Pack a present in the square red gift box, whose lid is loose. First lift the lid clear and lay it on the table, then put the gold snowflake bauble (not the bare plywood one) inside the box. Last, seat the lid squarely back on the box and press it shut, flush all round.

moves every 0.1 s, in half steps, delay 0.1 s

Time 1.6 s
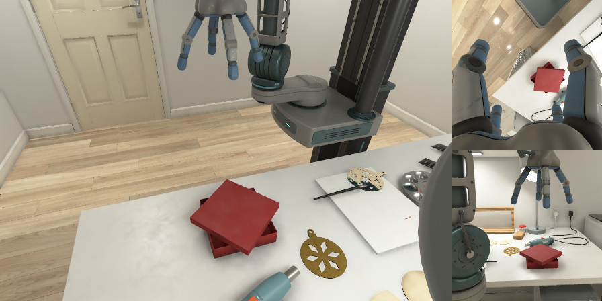C536 R496545404500600500528500404161t500407658i593500658m500593658r407500658e534499462

hold
Ri503500499r497500499
Ri511500495r489500495
Ri518500490r482500490
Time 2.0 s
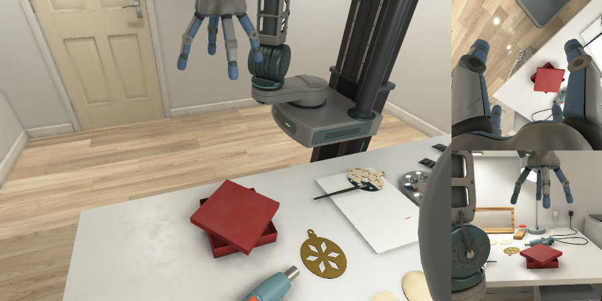C536 R496545403500600500528500404161t500407658i595500657m500593658r405500657e534499462

Ri521500487r479500487
hold
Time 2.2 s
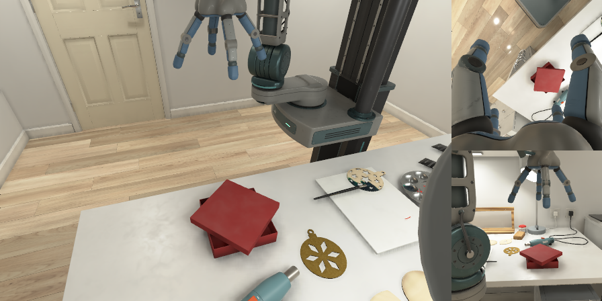C536 R496545403500600500528500404161t500407658i606500651m500593658r394500651e534499462

Ri512500491r488500491
Ri509500493r491500493
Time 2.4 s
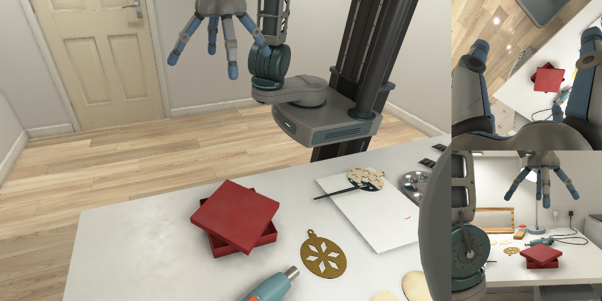C536 R496545403500600500528500404161t500407658i616500645m500593658r384500645e534499462

Ri507500494r493500494
hold
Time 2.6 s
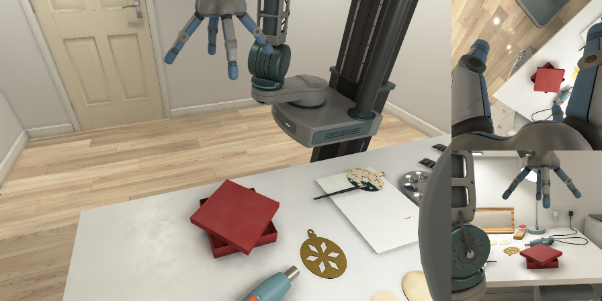C536 R496545403500600500528500404161t500407658i622500640m500593658r378500640e534499462

R503510489500496500500
R506526474498490501500
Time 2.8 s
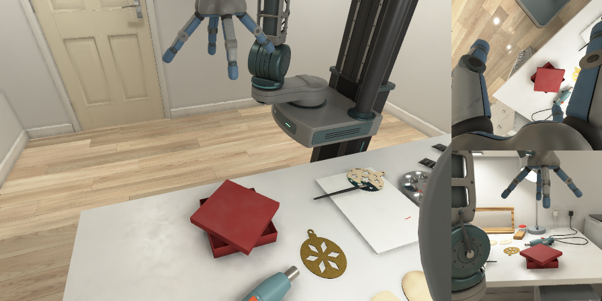C536 R496545403500600500528500404161t500407658i624500638m500593658r376500638e534499462

R508534466499488503500
R506532469499488503500
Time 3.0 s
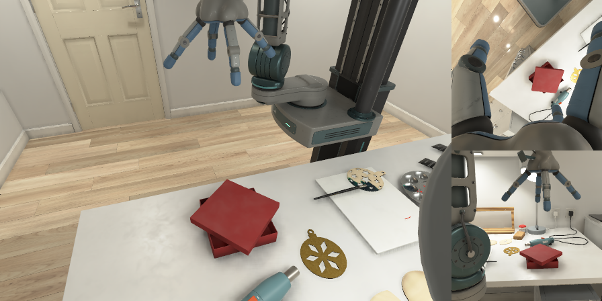C536 R497549400499600499532500405161t500407658i624500638m500593658r376500638e533499461

R503526473498490501500e479502487
R503524473498490501500e449510482
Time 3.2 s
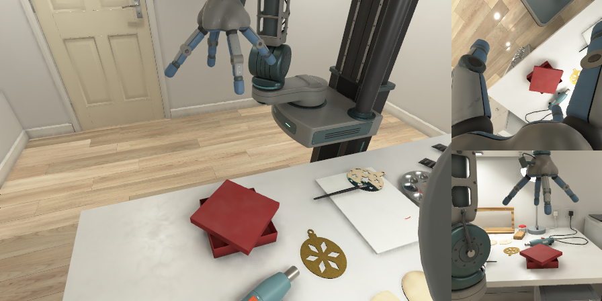C536 R498552397499600499536500407161t500407658i624500638m500593658r376500638e533499460

R505528477496490502500e433520478
R508536477498490501500e436532471
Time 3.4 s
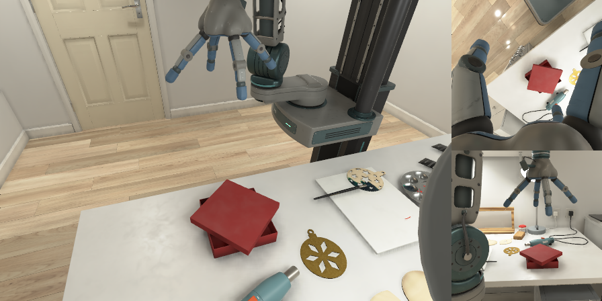C536 R498554394497600499539500408161t500407658i624500638m500593658r376500638e528500458

R511552462498484501500e441550455
R514568442496476502500e451574445
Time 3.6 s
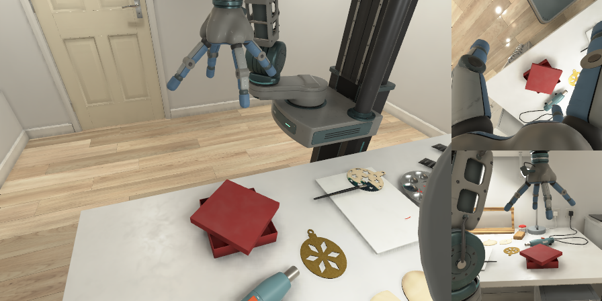C536 R499557391496600498543500410161t500407658i624500638m500593658r376500638e521503455

R515580432496472502500e468586442
R518580433495472503500e483594445
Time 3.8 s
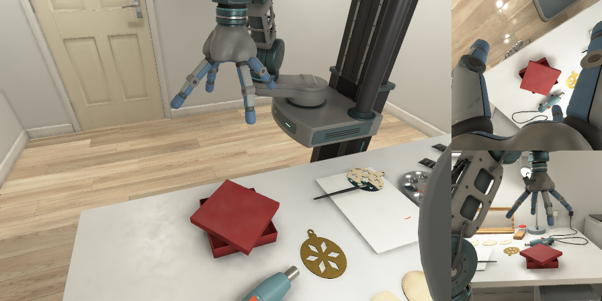C536 R500565384496600497551500414161t500407658i624500638m500593658r376500638e516510448

R519580435495472503500e494596451
R514582435496472505500
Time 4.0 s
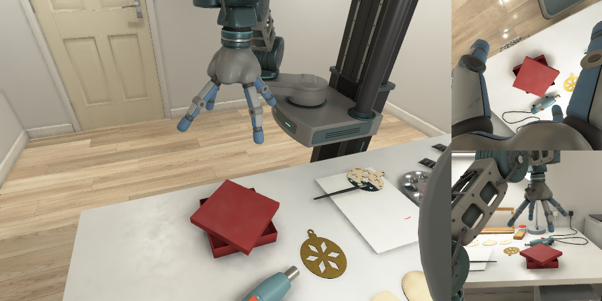C536 R502574377495600495560499420161t500407658i624500638m500593658r376500638e514520442

R514580438496472505500
R514580438496472505500e499598453
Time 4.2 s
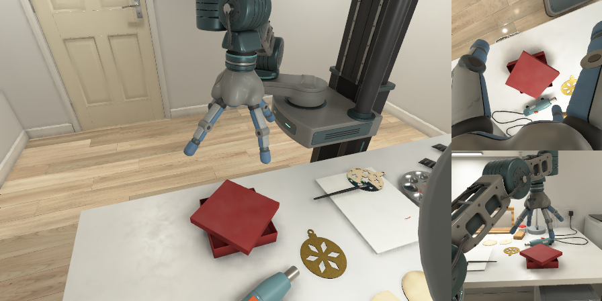C536 R504583370494600494568499427161t500407658i624500638m500593658r376500638e514530437

R513580440496472505500
R512574448496476505500
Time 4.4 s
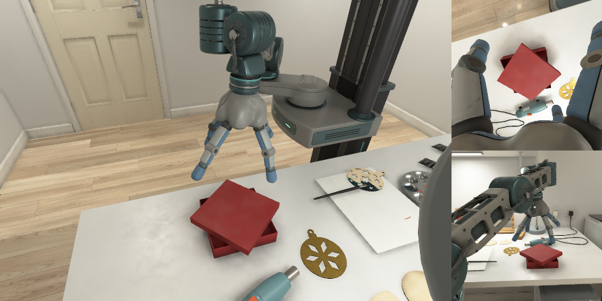C536 R505591364493599492575500434161t500407658i624500638m500593658r376500638e514540431

R509560458495480503500
R505542472496486502500
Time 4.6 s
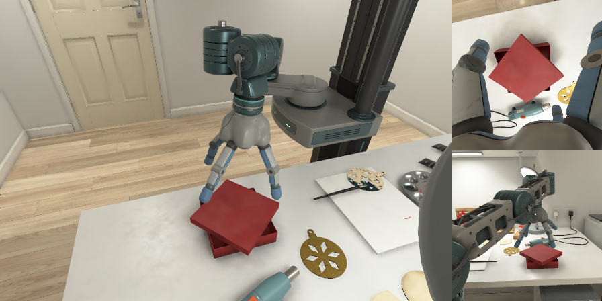C536 R507599359493599490580500441161t500407658i624500638m500593658r376500638e514549426

R502520487
R502506495498498501500
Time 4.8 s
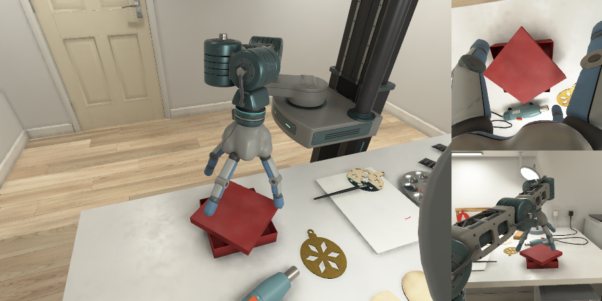C536 R507603356493599489583500444161t500407658i624500638m500593658r376500638e513555424

hold
hold
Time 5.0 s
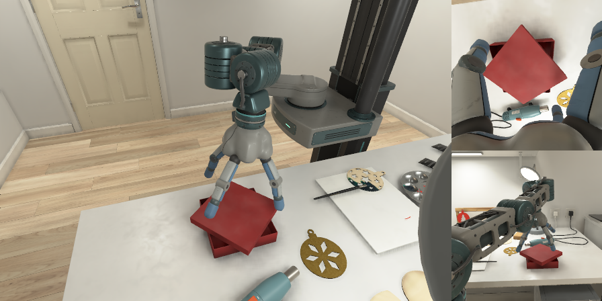C536 R507603356493599489583500445161t500407658i624500638m500593658r376500638e514556423

hold
R494506494505500497500
R491516487511500494500
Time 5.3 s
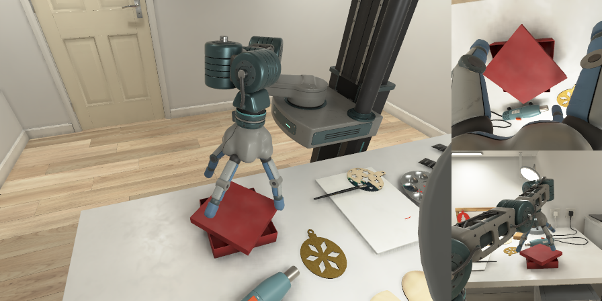C536 R507603356492599489583500445161t500407658i624500638m500593658r376500638e514556423

R490530482510500492500
R493540488506500494500
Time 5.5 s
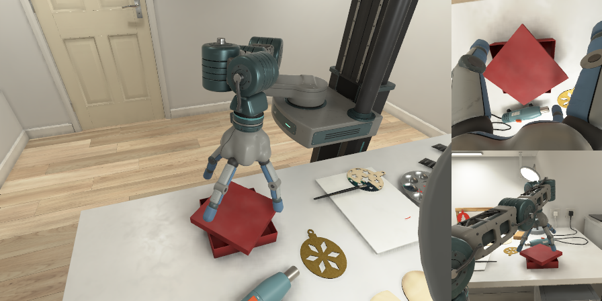C536 R506605355495600492583500445161t500407658i624500638m500593658r376500638e512555421

R495542496504500498500
R497540499
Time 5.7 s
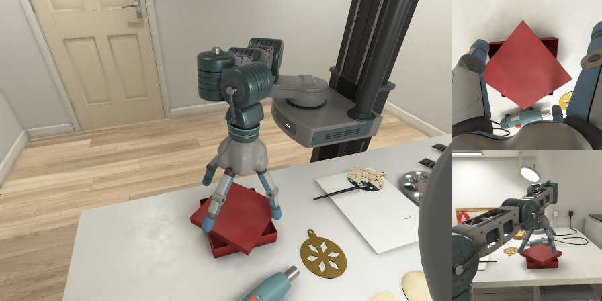C536 R506609353497600495583500445161t500407658i624500638m500593658r376500638e511556419

R500534500
R500526500
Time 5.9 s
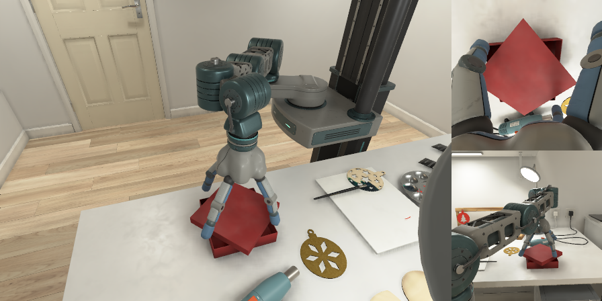C536 R505613353497600496583500445161t500407658i624500638m500593658r376500638e511560418

R500514500
hold
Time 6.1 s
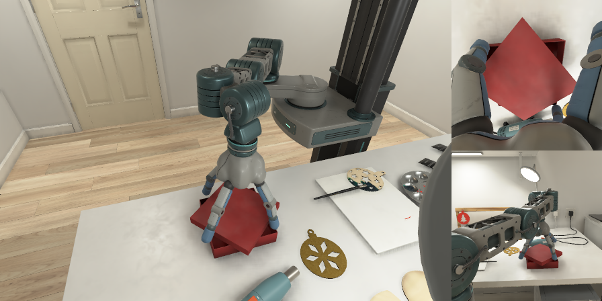C536 R505616353497600496583500445161t500407658i624500638m500593658r376500638e511563418

hold
Rt500506500m500494500
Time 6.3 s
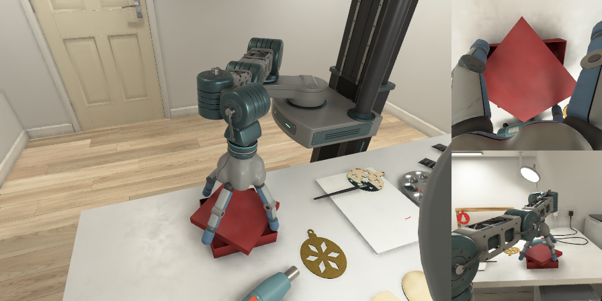C536 R505617353497600495583500445161t500407658i624500638m500593658r376500638e511564418

R500500500t500512500m500488500
Rt500511500m500489500
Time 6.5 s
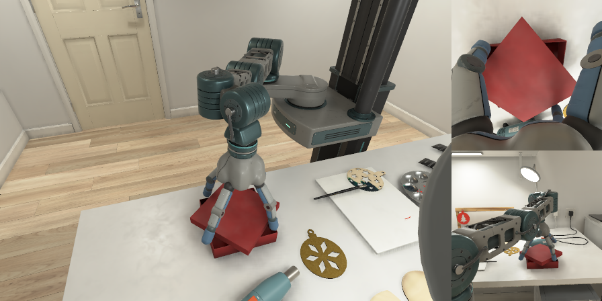C536 R505617353497600495583500445160t500411658i624500638m500590658r376500638e511564418

Rt500507500m500493500
Rt500501501i498500502m500496502r502500502
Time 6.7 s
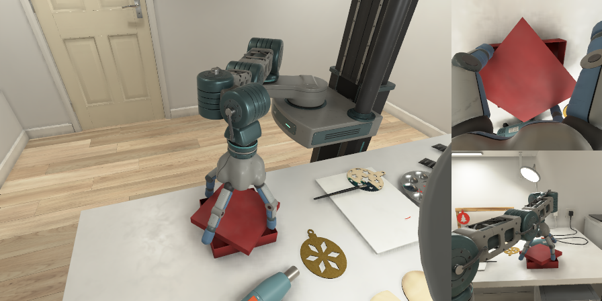C536 R505617353497600495583500445152t500416657i624500638m500586657r376500638e511564418

Rt500502502i495500504m500493504r505500504
Rt500504502i493500506m500490503r507500506
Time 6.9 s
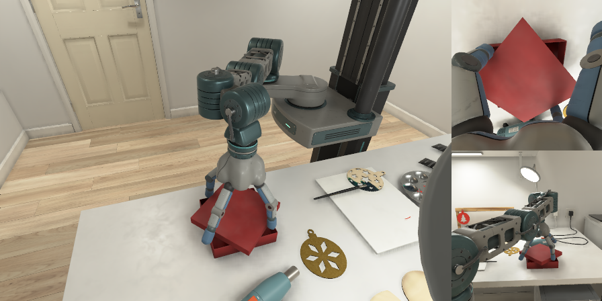C536 R505617353497600495583500445153t500415657i623500639m500587657r377500639e511564418

Rt500507501i493500505r507500505
Ri494500505r506500505
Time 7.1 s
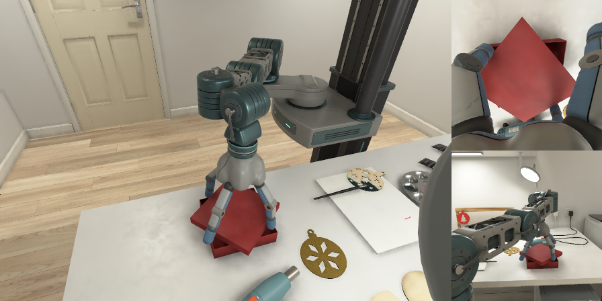C536 R505617353497600495583500445152t500415658i619500642m500585658r381500642e511564418

Ri494500504r506500504
hold
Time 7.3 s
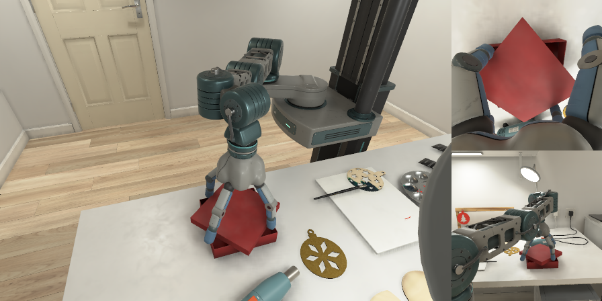C536 R505617353497600495583500445151t500416657i615500645m500586658r385500645e511564418

Rt500505501i495500504r505500504
R497486499
R490462499i496500503r504500503
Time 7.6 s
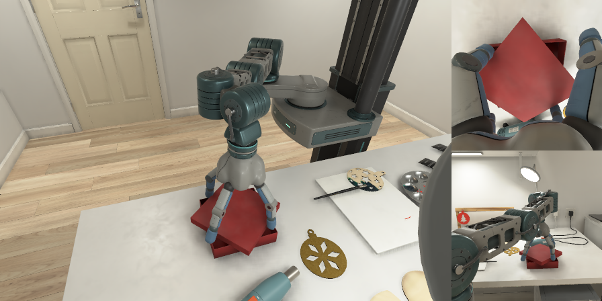C536 R505617353497600495583500445151t500416657i612500647m500586658r388500647e511564418

R475452496500496500500
R455458493500490500500
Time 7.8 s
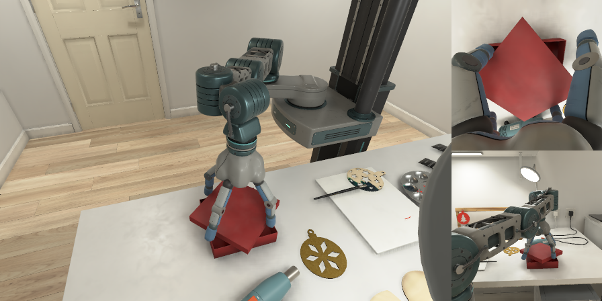C536 R504613353497600495583500445152t500416657i610500649m500586658r390500649e511561418

R432472489500480500500
R414486486500470500500
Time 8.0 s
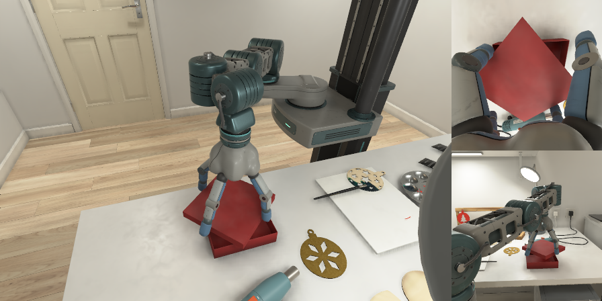C536 R500609352497600495585500448152t500416657i608500650m500586658r392500650e509556417

R402496483500464500500
R397500484500462500500
